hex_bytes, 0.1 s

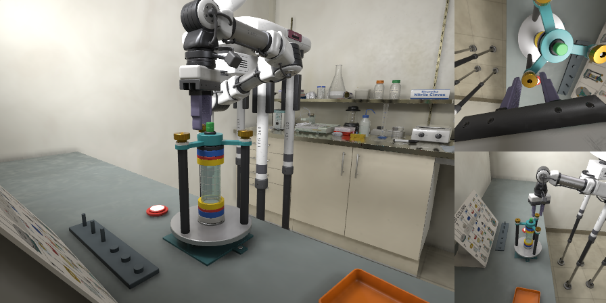R -57 60 598, -1 100 0, -36 -1 -93, 36. Base. Camera 302, 0 20 98, 100 0 0

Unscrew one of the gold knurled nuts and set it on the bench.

80080080080B807AD4ABC800800800
